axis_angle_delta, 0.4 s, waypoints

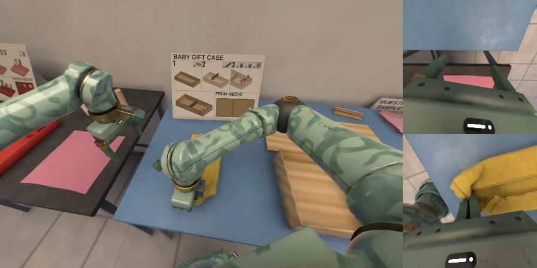R 321 -34 36, -5 3 -100, 86 -51 -5, 4. L 513 114 133, 0 0 -100, -78 63 -1, 101. Base. Head -18 48. Camera 173 -24 496, 64 -21 -74, -31 -95 0

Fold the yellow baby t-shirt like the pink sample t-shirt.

right position: -0.2 0.0 -2.1; rotation: -0.52 -0.86 -0.04 2.7; gripper: 1.9
left position: 0.0 0.0 0.0
base: 0.0 0.0 0.0
